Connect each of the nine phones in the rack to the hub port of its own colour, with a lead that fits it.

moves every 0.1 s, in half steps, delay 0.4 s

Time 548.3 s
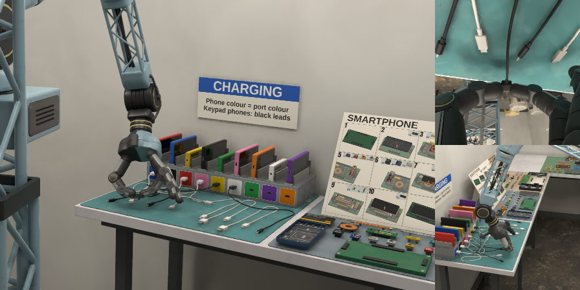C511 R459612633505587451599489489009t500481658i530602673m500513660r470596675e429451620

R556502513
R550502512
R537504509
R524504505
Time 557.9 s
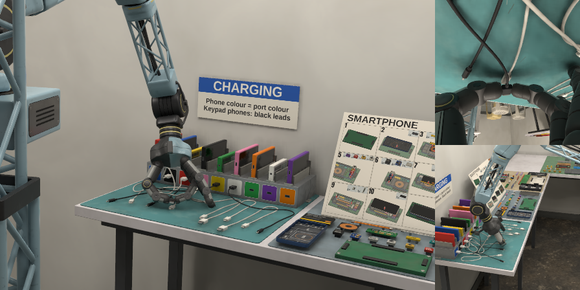C511 R479618639510588453599491505011t500481657i530603672m500515660r470597675e438459621

R500494500t500513493i500491504m500480488r500491504
R500496500t500509495i500492504m500485492
R500498500i500496502
Ri500499500r500499500
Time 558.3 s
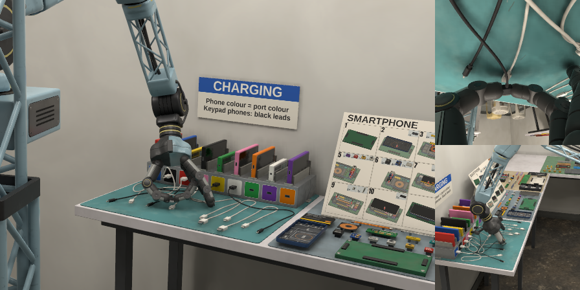C511 R479617638510588453599491505009t500482657i530600674m500514659r470600674e438458620

Ri500501499r500501500
hold
Ri500505498r500505498
Ri500516492r500517491
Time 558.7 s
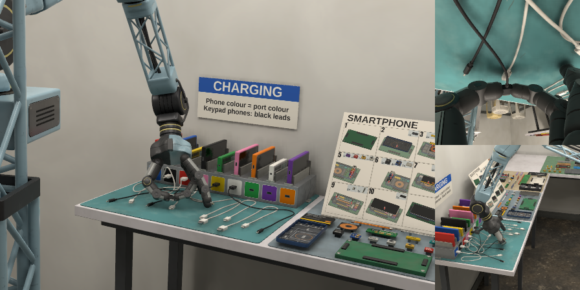C511 R479616638510588453600491505009t500482657i530592677m500514660r470592677e438458620

Ri500519489r500519489
Ri500519488r500519488
Ri500517488r500518487
Ri500512491
Ri500509493r500509492
Ri500506495
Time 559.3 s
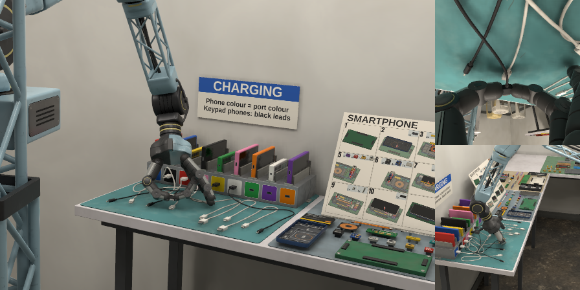C511 R479616638510588453600491505009t500482657i530608669m500514660r470609669e438458620

hold
hold
R504496497500502500500
R509492492500506500500
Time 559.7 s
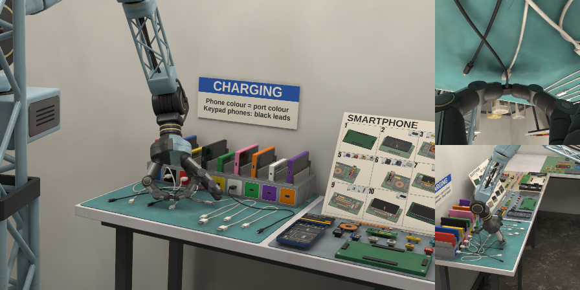C511 R479616638510588453600491505009t500482657i530624657m500514660r470624657e438458620

R515490483502512500500
R523492475502518500500
R530492469502522500500
R535494464502524500500
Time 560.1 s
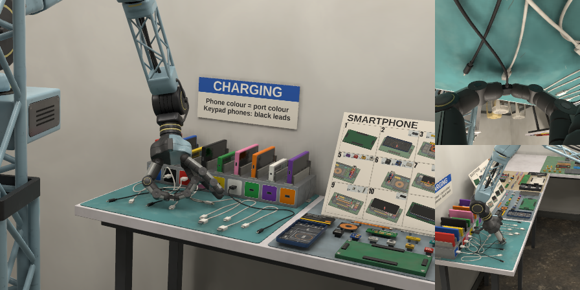C511 R479615638509588453600491503009t500482657i530626656m500514660r470626655e438457620

R537496462502526498500
R536498460502526498500
R534498460500524500500e542496477
R536498460500524500500e544500476
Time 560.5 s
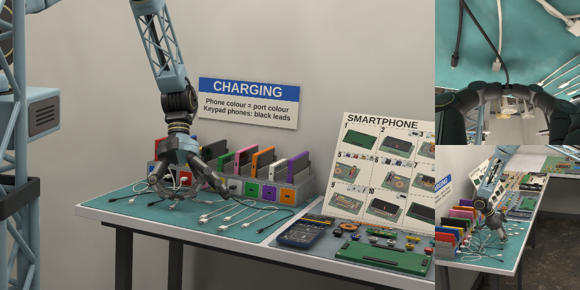C511 R484614632503588453599491490009t500482657i530626656m500514660r470626655e444455616

R537502462500526500500e541502479
R533504462498524498500e537506482
R530504467498522498500e533508483
R527506472498520500500e528508486
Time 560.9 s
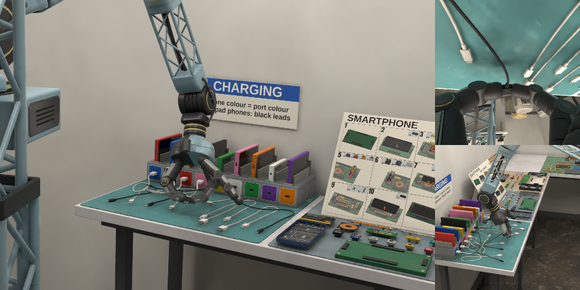C511 R492613624495589454595490471009t500482657i530626656m500514660r470626655e453454611

R518506480500516500500
R512506487500510500500
R505504495
hold
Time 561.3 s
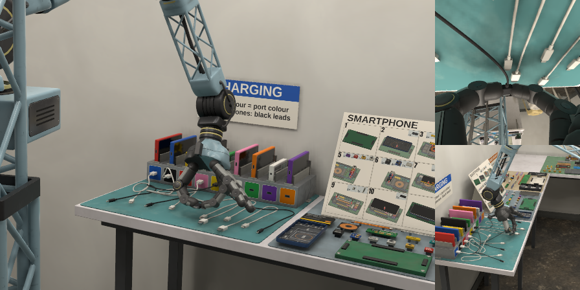C511 R498614616488588454588489455009t500482657i530626656m500514660r470626655e460456608

hold
hold
hold
hold
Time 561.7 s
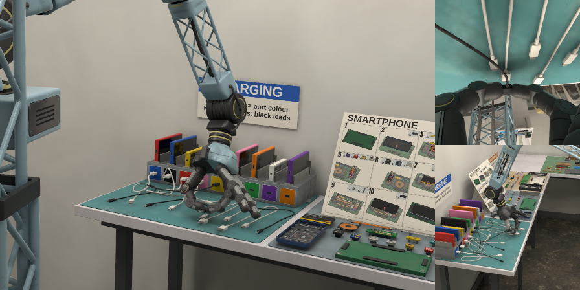C511 R500615614485588455585489449009t500482657i530626656m500514660r470626655e462457607

hold
R500502498500498500500
R499506496
R499512494502496500500
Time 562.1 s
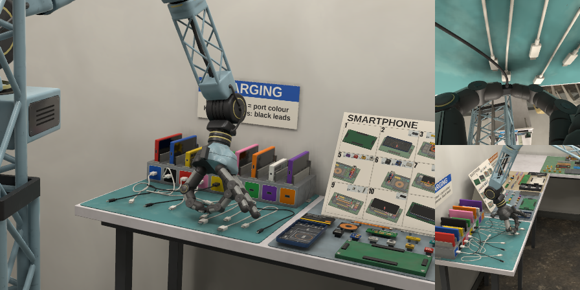C511 R500615614485588455585489449009t500482657i530626656m500514660r470626655e462457607

R499516494502494502500
R499518496
R500516498500498500500
R500510500
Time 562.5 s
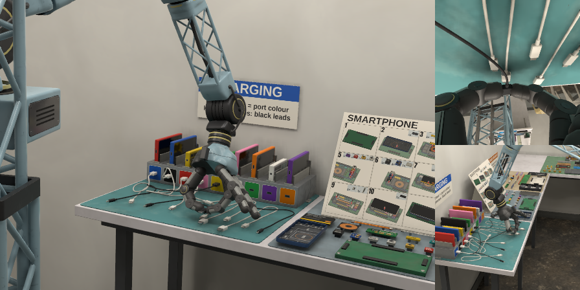C511 R500616613485588455586489450009t500482657i530626656m500514660r470626655e462458607

hold
hold
hold
hold
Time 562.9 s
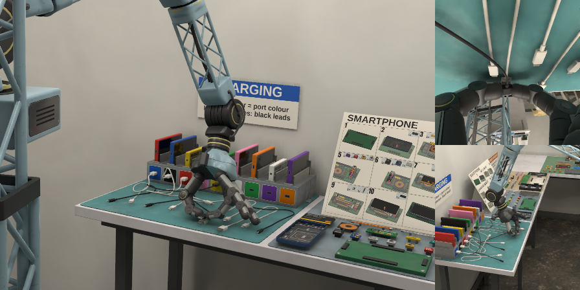C511 R500619613486588455587490453009t500482657i530626656m500514660r470626655e463459608

Rt500507496m500488494
R500500498500498500500t500502499m500496498
R498502498498496502500t500499500m500499500
R498502498496496503500m500500499
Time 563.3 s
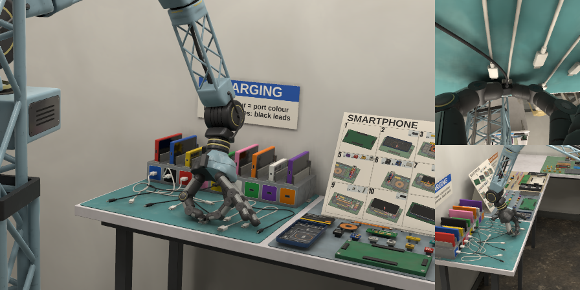C511 R500620613486588455587490453009t500482657i530626656m500514660r470626655e463460608

R500504500t500499500m500500499
R500504500498496500500t500499500m500501500
R500502498
R500502498498498500500
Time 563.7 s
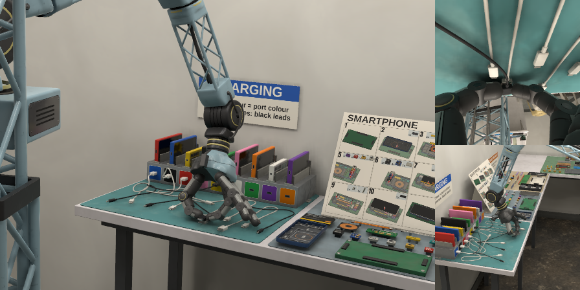C511 R500620612486588454588490454012t500481657i530626656m500516661r470626655e463461608

hold
hold
hold
R500500498500496500500
